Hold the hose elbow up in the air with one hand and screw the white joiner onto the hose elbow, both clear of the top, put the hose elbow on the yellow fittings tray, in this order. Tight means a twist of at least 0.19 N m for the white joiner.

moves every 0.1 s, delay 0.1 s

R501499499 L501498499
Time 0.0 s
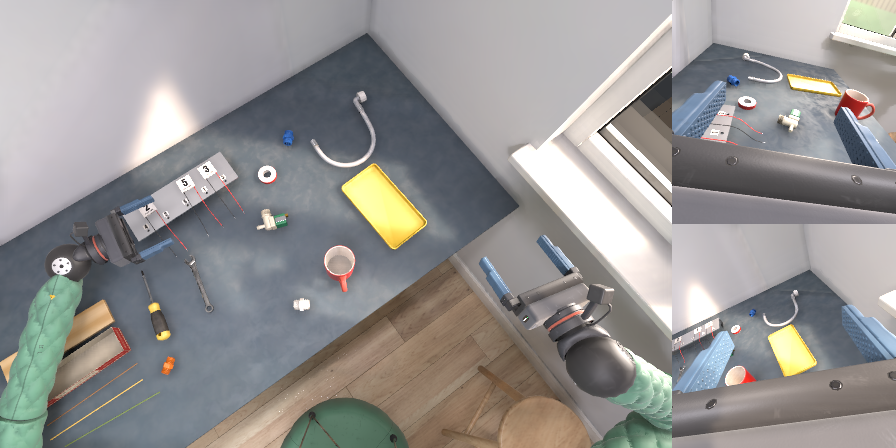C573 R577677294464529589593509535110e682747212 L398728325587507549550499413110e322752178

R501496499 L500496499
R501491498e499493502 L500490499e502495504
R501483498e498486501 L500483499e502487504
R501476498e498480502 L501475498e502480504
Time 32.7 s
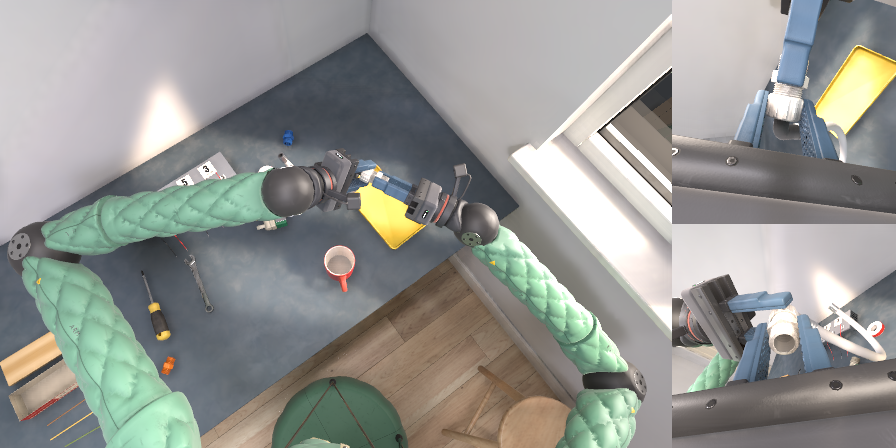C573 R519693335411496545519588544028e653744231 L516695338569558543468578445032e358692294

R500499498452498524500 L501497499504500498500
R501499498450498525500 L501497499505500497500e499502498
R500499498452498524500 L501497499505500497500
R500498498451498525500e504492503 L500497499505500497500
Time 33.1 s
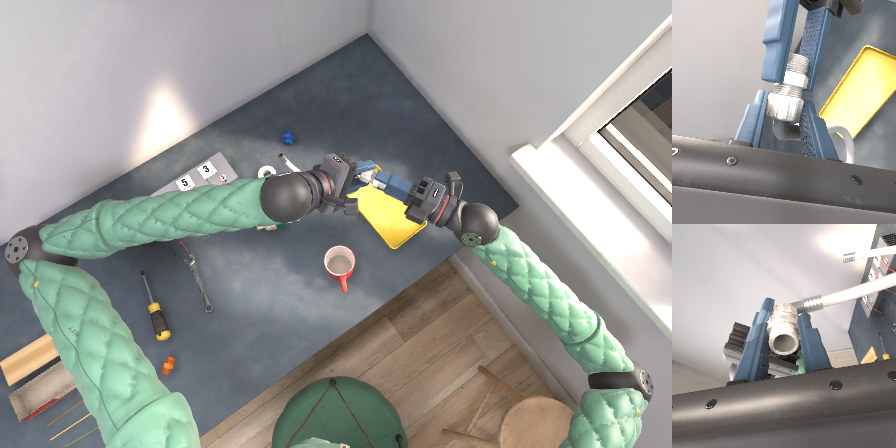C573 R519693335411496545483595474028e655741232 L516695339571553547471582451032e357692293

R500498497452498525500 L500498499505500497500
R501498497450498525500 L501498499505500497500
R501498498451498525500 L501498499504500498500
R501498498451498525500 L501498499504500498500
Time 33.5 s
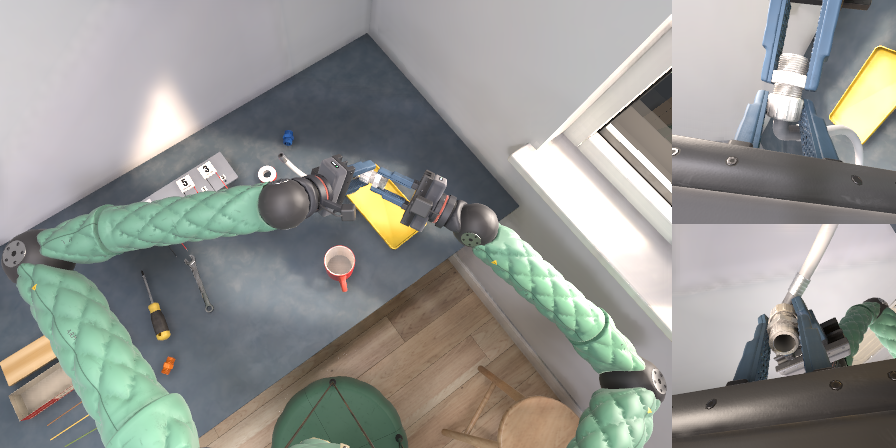C573 R519693335411497545458541419028e659735232 L516694339573547550474586456032e355693291

R500498498451498525500 L500498499505500498500
R500498498455498523500 L500498499505500498500
R501498498472499514500
R501498498
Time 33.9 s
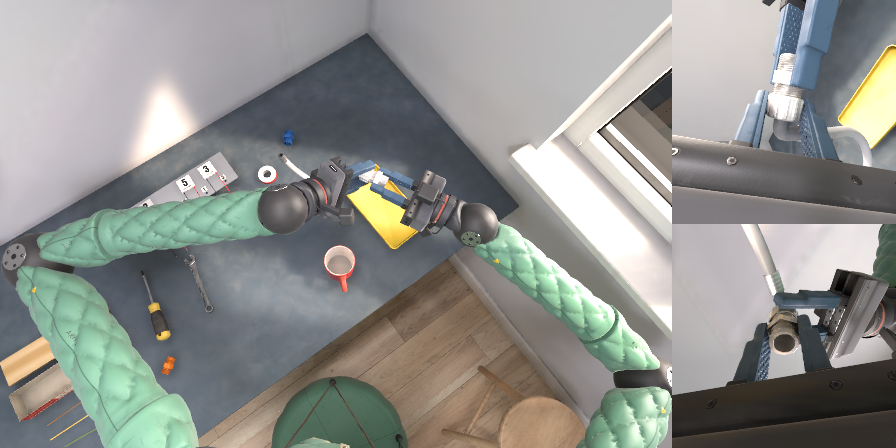C573 R519693335411497545456485412028e662728233 L516694339574543552476589461032e354695290

R501498498499500501500
hold
hold
R501497498500500500516 L500498498
hold
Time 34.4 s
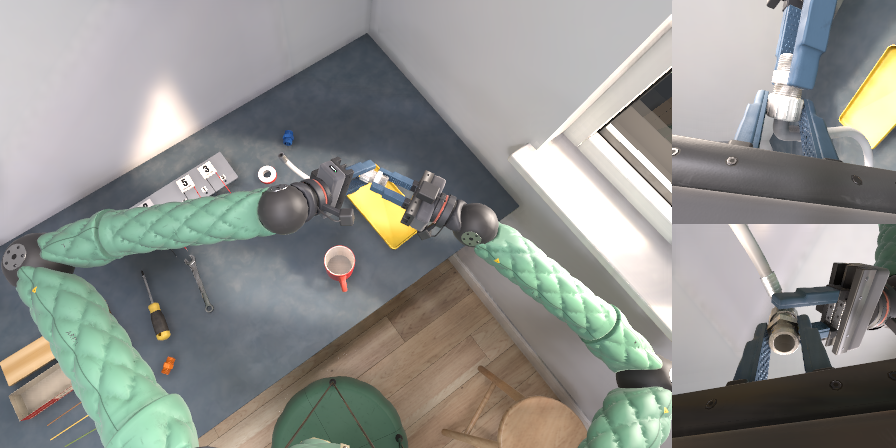C573 R519693335411497545456483412028e662728233 L516694339574543552476589461032e354695290

R501498498
hold
R500498498504500498500
R500498498521501490500
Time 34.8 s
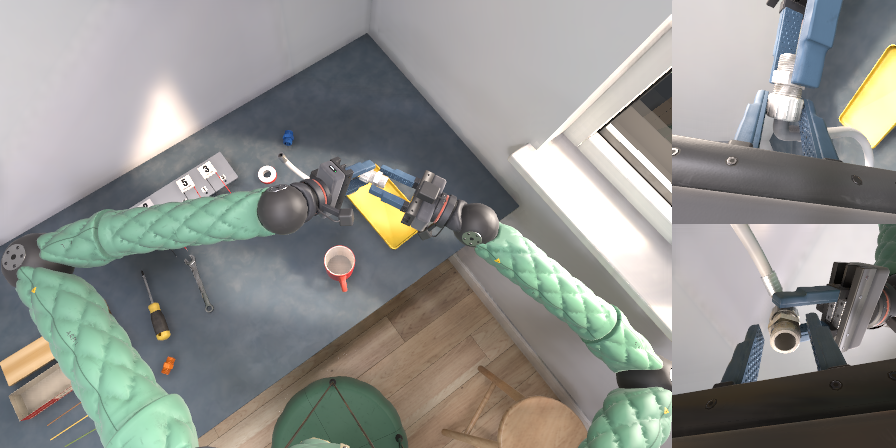C573 R519693335411497545456484412044e662728233 L516694339574543552476589461032e354695290

R500498498539502481500 L501498499499500500500
R500499498548502476500
R500498498550502475500 L501498498498500501500
R500498498549502475500 L501499498497500502500
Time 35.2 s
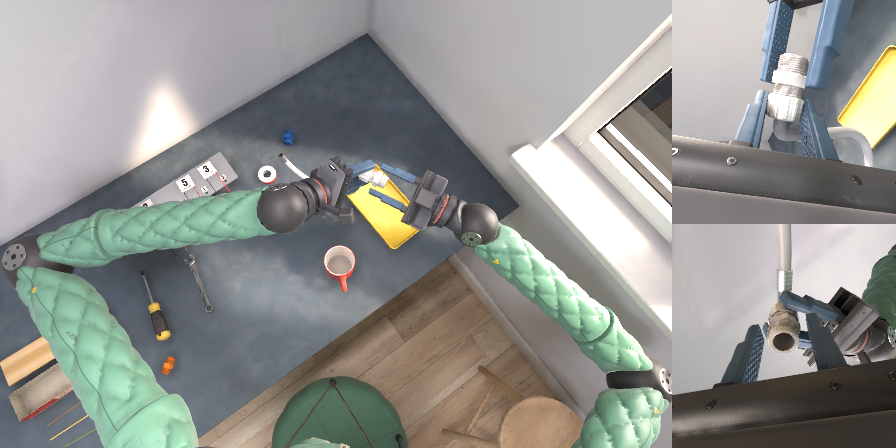C573 R519693335411497545459545421044e658736232 L516694339574544551476588459032e355695290

R500498498549502475500 L501499498497500502500
R501498499549502476500 L500498498497500502500
R500499499549502476500 L500498498496500503500
R500498498549502476500 L501498499495500503500
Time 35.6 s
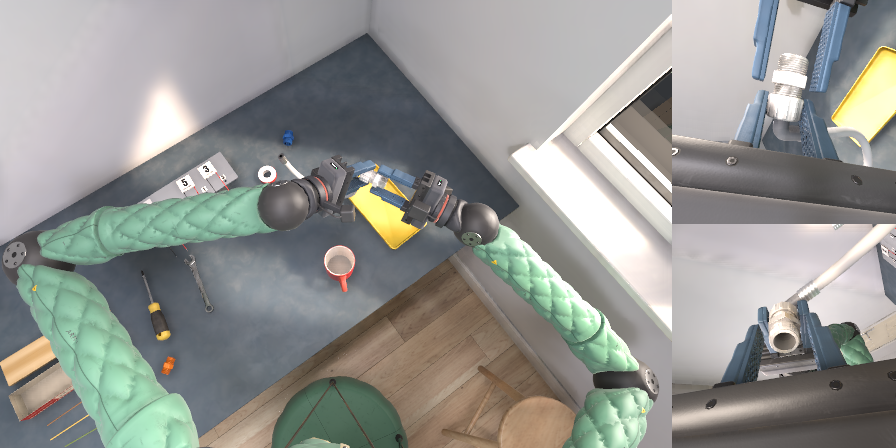C573 R519693335411497545489598486044e655742232 L516694339572550549473585454032e356693291

R500498498549502475500 L501499498494499503500
R501499498550502475500 L501499498494499504500
R501498498549502476500e494507500 L501499498494500504500
R500498498549502476500 L500499498493500504500
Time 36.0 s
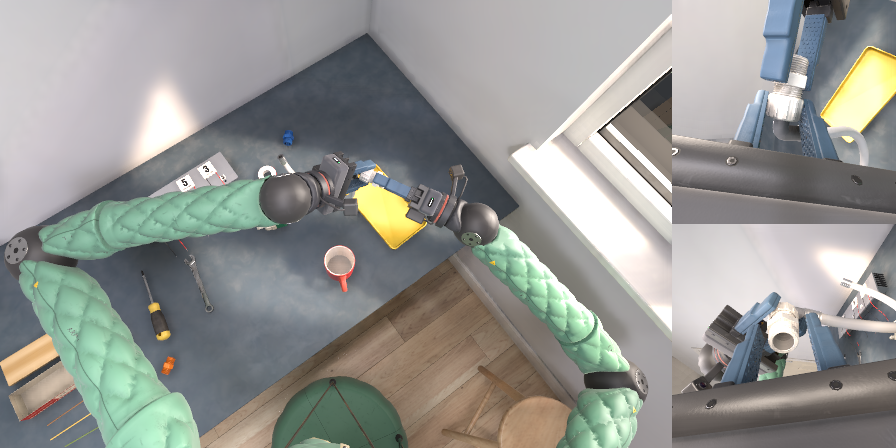C573 R519693335411497545521585548044e653745231 L516695339569556545470579447032e358692294

R500498499549502476500 L500499498493500503500
R500499499548502476500 L500499498493500503500
R501498498549502475500 L501499498493499504500
R501498498549502475500 L501498498494499504500
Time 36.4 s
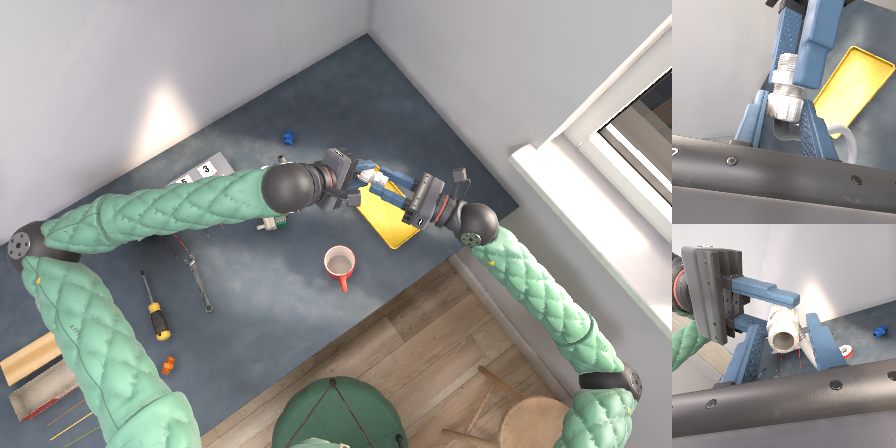C573 R519693335411497545545510589044e651747231 L516695339566565538466571438032e360690296

R500498498550502475500 L501498498494500504500e509495508
R500498498550502475500 L500498498494500504500
R500498498549502476500 L500498498494500503500
R500498499549502476500 L500498498495500503500
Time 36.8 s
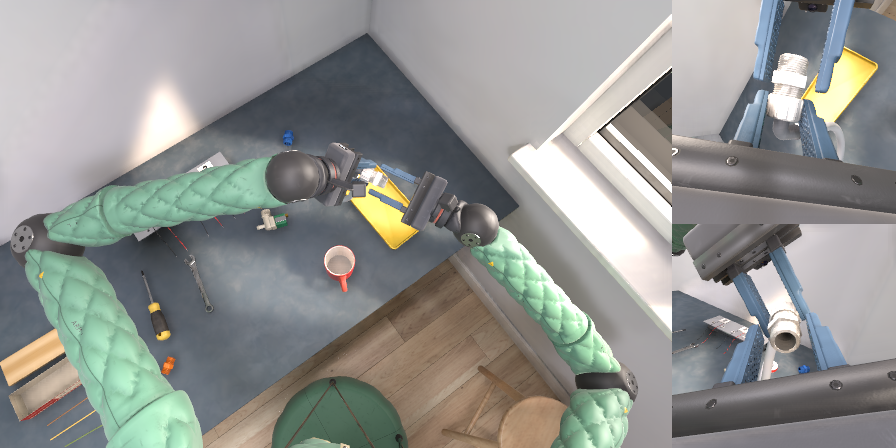C573 R519693335411497545539442572044e650748231 L516695338562571533463564432032e363688298

R500498499550502475500 L501498498495500503500
R501499498549502475500 L501499498496500502500
R501499498548502475500 L501499498496500502500
R500498498548502475500 L500498498497500502500
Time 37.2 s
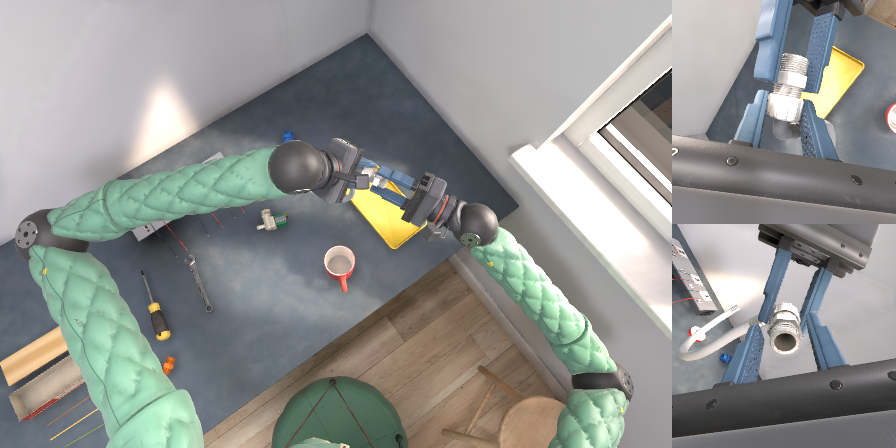C573 R519693335411496545509401510044e649750230 L516695338560575527461557428032e365687300

R500498498549502475500 L500498498498500502500
R501499498549502475500 L500498499499500501500
R501499499546501477500
R501498499530501485500
